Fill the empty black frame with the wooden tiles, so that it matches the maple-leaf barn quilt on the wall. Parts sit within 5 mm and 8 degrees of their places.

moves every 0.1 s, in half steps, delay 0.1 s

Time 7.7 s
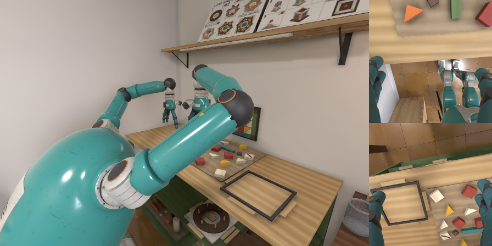C516 R516555428500600501448500585126t500425646i512574647m488574647e530517357 L477571510501600500553499415126t500575645i512426647m488426647e406530523

hold
R500496500e505504503 L500496500
R500486500e514510510 L499486498e504504507
R498472501e515508514 L499472498e509502510
R497462499e513498515 L500462500e508490506
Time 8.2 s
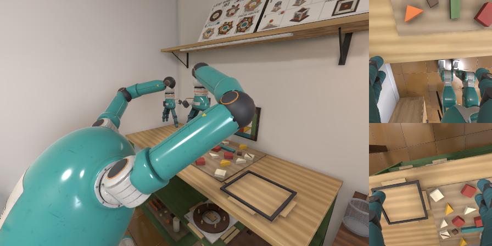C516 R516552428500600501448499585126t500425646i512574647m488574647e532518359 L477567510501600500553499415126t500575645i512426647m488426647e407530524

R499450498501500497500e509488514 L500450500499500498500e508480504
R499444498e502478514 L499446498e507474502
R497450499e499474511 L499452498e504470499
R498460501e498474507 L500460500502500499500e501468497
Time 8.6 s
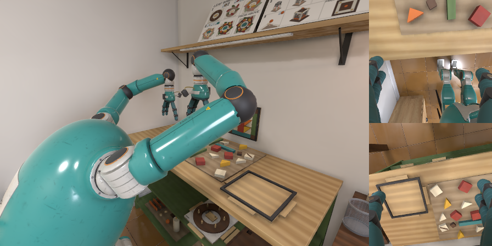C516 R516541428501600502448499585126t500425646i512574647m488574647e533515361 L476557509502600500553499415126t500575645i512426647m488426647e408526524

R498462501e497474505 L500460500e501470497
R500462500e497470503 L499460498e501468497
R499460498e494466500 L499460498e497462497
R497454499501500497500e492462500 L500454500499500498500e496458493
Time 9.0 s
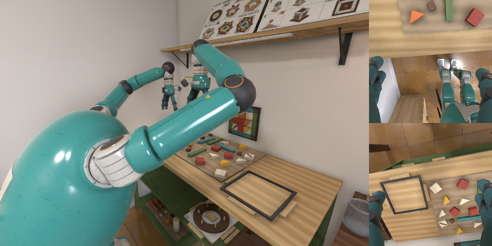C516 R515532427501600501448500585126t500425646i512574647m488574647e532509363 L476548509502600501553499415126t500575645i512426647m488426647e409519523

R498456501e489462499 L498456501e496458493
R497456499e487462498 L497456499e497456490
R499456498e483462499 L499456498e498456488
R500460500e483466499 L500460500e498460486
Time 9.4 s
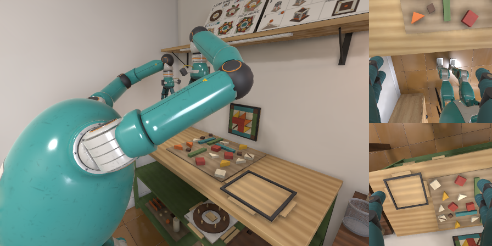C516 R515520427503600502448500585126t500425646i512574647m488574647e529498362 L476536509503600500553499415126t500575645i512426647m488426647e408507521

R501470502e483474499 L500470500e498470488
R503472501e478470496 L502472499e500470485
R505476503499500503500e472468492 L503478501500500500500e499470482
R505494503e475480495 L505496503499500503500e503486482
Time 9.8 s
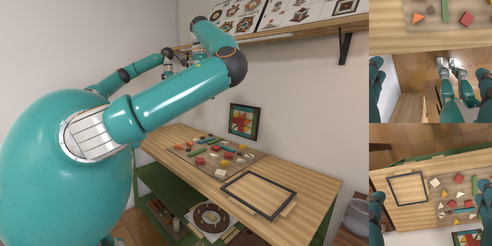C516 R515514427502600502448500585126t500425646i512574647m488574647e525493362 L476530509503600500553499415126t500575645i512426647m488426647e408502519

R508508504499500503500 L506508505499500504500e510504491
L505512503
hold
hold
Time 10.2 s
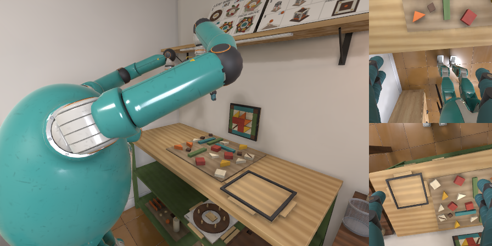C516 R517516428500600500448500585126t500425646i512574647m488574647e522492362 L477532510500600499553500415126t500575645i512426647m488426647e409501516

hold
R497496484e502492480 Lt500496500i500504500m500504500
R501498468e502480460 Lt500488500i500512500m500512500
R502498445e501472435 Lt500488500i500512500m500512500
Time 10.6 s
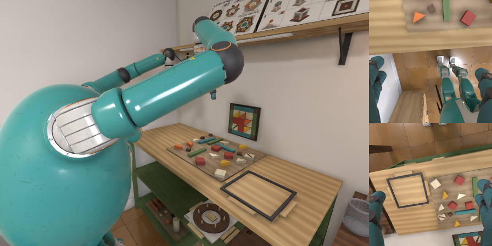C516 R516515425500600501448500585126t500425646i512574647m488574647e523490357 L477531510500600500553500415122t500571646i512431647m488431647e409501516

R498494427e497468415 Lt500490500i500511500m500511500
R499496415e491466404 Lt500493500i500511500m500511500
R500498412e482464401 Lt500494500i500511500m500511500
R501500414e480476401 Lt500494500i500511500m500511500
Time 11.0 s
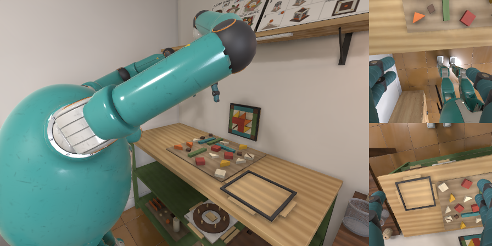C516 R516515410501600501448499585126t500425646i512574647m488574647e522484342 L477531510501600500553500415099t500560646i512443647m488443647e409501516

R501496414e482492409 Lt500494500i500511500m500511500
R500498412 Lt500493500i500511500m500511500
R499498415 Lt500492500i500511500m500511500
R500498427498500501500 Lt500491500i500512500m500512500
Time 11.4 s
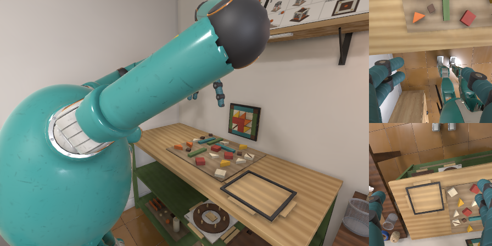C516 R516515388501600501448499585126t500425646i512574647m488574647e517483317 L477531510501600500553500415076t500551646i512458647m488458647e409501517

R501498441 Lt500491500i500512500m500512500
R500498460 Lt500491500i500512500m500512500
R501498475 Lt500492500i500505500m500505500
R501500489 Lt500489500i500505500m500505500
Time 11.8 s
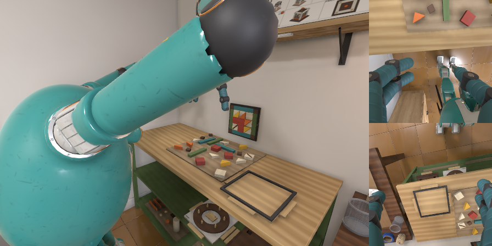C516 R516515378500600501448499585126t500425646i512574647m488574647e514485309 L477531510501600500553500415053t500541646i512470647m488470647e409501517

Lt500488500
Lt500497499i500505499m500505499
R500498500 Lt500488497i500511497m500511497
Lt500496499i500502499m500502499
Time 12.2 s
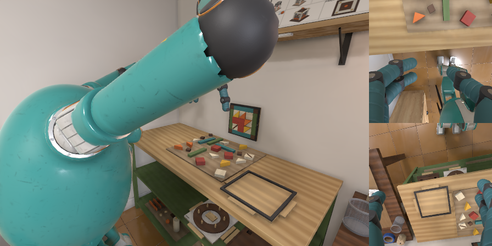C516 R516515378500600500448500585126t500425646i512574647m488574647e514485309 L477531510501600500553500415039t500531645i512476646m488476646e409501517

Lt500488498i500505499m500505499 B501501495
Lt500501501i500494501m500494501 B503503486
Li500495501m500495501 B505504476
B508506466
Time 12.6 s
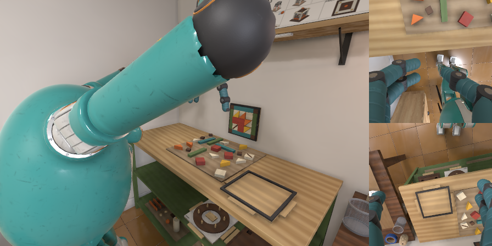C516 R516515375500600501451500587126t500425646i512574647m488574647e512485306 L482531509501600500550500413033t500526645i512475646m488475646e415501518

B510508457
B512509449
B513510442
B515511435
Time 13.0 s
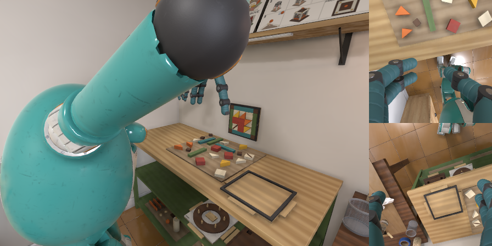C516 R515515366500600501465500594126t500425646i512574647m488574647e500485298 L502531503501600500536500407037t500528645i512473646m488473646e437501522

R500500500 B516512430
L500500500 B517513425
B517513424
B518513422
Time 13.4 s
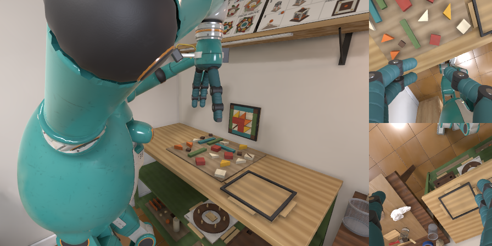C516 R512515352500600500487500599126t500425646i512574647m488574647e482485289 L530531488501600500514500401037t500528645i512473646m488473646e471501522

B518513421
B518513422
B517513425
B517513428
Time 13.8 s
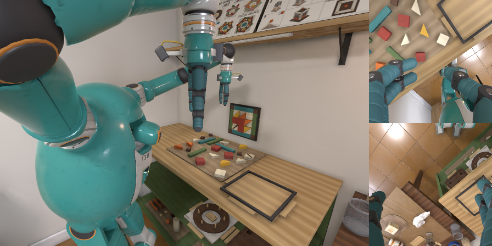C516 R504515338501600500511500599126t500425646i512574647m488574647e460485285 L555531467500600500490500401037t500528645i512473646m488473646e505501513

B516512433
B514510438
B512509445
B510508453
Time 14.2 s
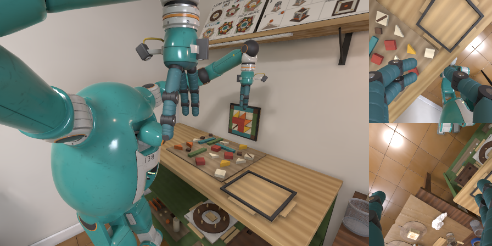C516 R497515330501600500528500596126t500425646i512574647m488574647e446485285 L569531448500600499473500404037t500528645i512473646m488473646e526501504

B509507461
B507506471
B504504480
B502502490
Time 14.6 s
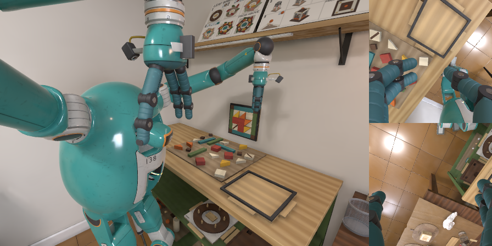C516 R492515325501600500539500592126t500425646i512574647m488574647e435485286 L576531435500600499462500407037t500528645i512473646m488473646e541501494

hold
hold
hold
hold
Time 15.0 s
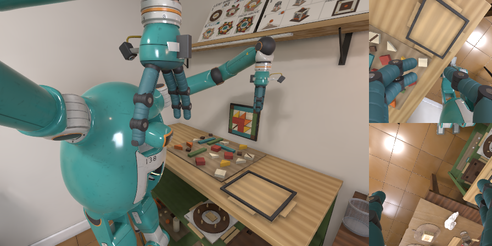C516 R491515325501600500540500592126t500425646i512574647m488574647e434485287 L576531433501600499461500408037t500528645i512473646m488473646e543501493

L502522506500492500500e495500512
L502550514500482500500e491502526
L501582525500472500500e490518536
L503608530500462500500e490534543
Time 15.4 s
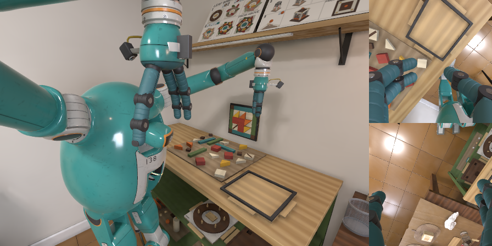C516 R491515325500600500540500592126t500425646i512574647m488574647e434485287 L577538435501600500470500405037t500528645i512473646m488473646e542501495

L504622534500456500500
L504630534501454502500
L502630535501454502500
L503632537500454500500
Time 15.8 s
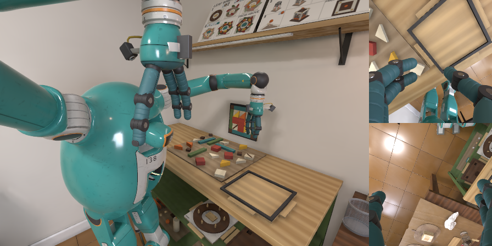C516 R491515325501600500540500592126t500425646i512574647m488574647e434485287 L578569444500600501508501400037t500528645i512473646m488473646e540513506

L505632536499454498500
L504628534499456498500
L503610529500462500500
L501588525500468500500
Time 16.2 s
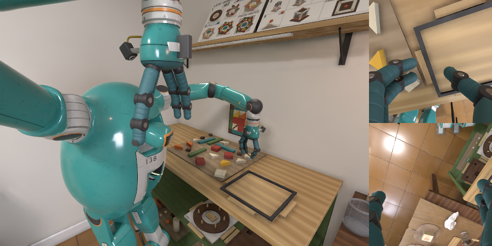C516 R491515325501600500540500592126t500425646i512574647m488574647e434485287 L579597451500600501540501408037t500528645i512473646m488473646e538523510

L503560516499478498500
L501538510500486500500
L499518504
hold
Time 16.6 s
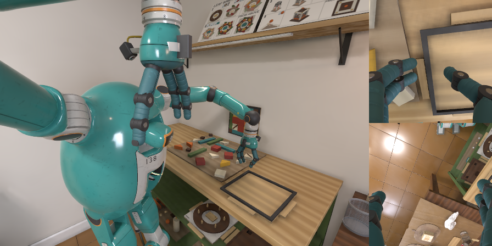C516 R491515325501600500540500592126t500425646i512574647m488574647e434485287 L579606454500600500551500414037t500528645i512473646m488473646e538527511

hold
hold
Le497508503
Le494526506
Le494538508
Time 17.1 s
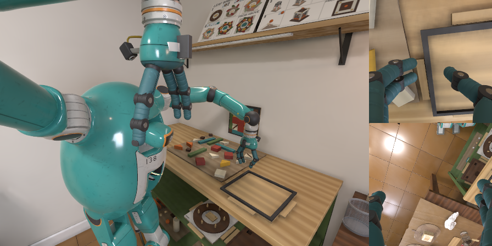C516 R491515325501600500540500592126t500425646i512574647m488574647e434485287 L579606454500600500550500414037t500528645i512473646m488473646e537529511

Le494542506
L499502498498500501500e491544505
Le489544504
Le492550500
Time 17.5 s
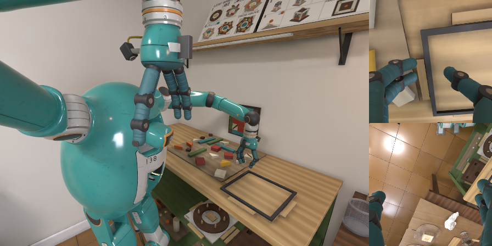C516 R491515325501600500540500592126t500425646i512574647m488574647e434485287 L579606454500600500550500414037t500528645i512473646m488473646e535539512

Le491550499
Le490550495
Le489550493
Le488554489
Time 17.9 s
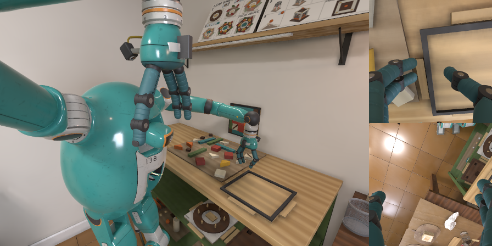C516 R491515325501600500540500592126t500425646i512574647m488574647e434485287 L579606454500600500550500414037t500528645i512473646m488473646e533550512

Le489554485
L502498499e492536488
Le496516493
hold
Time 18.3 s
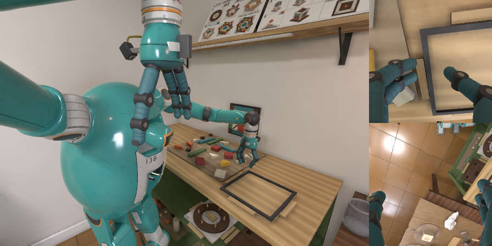C516 R491515325501600500540500592126t500425646i512574647m488574647e434485287 L579606454500600500550500414037t500528645i512473646m488473646e532558510

hold
hold
L494500521500482500500
L486498548500462500500
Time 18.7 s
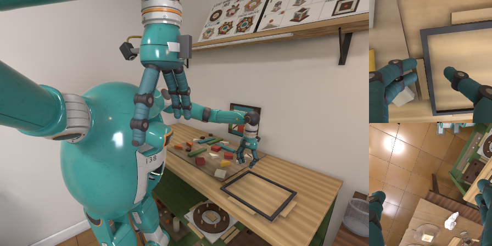C516 R491515325501600500540500592126t500425646i512574647m488574647e434485287 L579606454500600500550500414037t500528645i512473646m488473646e531558509

L473498582500444500500
L464500607500428500500
L460502621501418502500e422476587
L458502628501416502500e415468583
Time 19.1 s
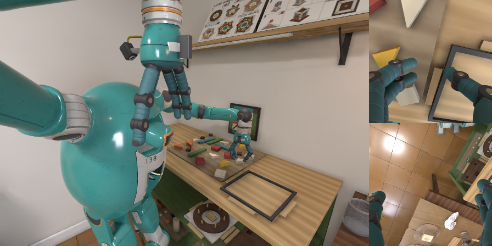C516 R491515325501600500540500592126t500425646i512574647m488574647e434485287 L574606470500600500580500441037t500528645i512473646m488473646e522555523

L458500630501420502500e412464573
L457500633501424502500e409464564
L455504631501430502500e410468553
L457504631503434501500e410480542
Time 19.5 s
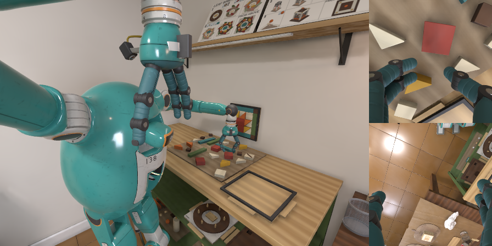C516 R491515325501600500540500592126t500425646i512574647m488574647e434485287 L565606498500600499600500497037t500528645i512473646m488473646e502548540

L457502631503438501500e416490532
L455502631503444501500e420498525
L456502629503448501500e425506515
L458500628502452499500
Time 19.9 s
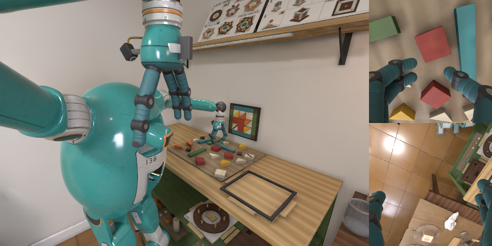C516 R491515325501600500540500592126t500425646i512574647m488574647e434485287 L554606530500600500588500548037t500528645i512473646m488473646e479546548

L454506629501456502500
L456504629501462502500
L457504626503468501500
L459504624503470501500
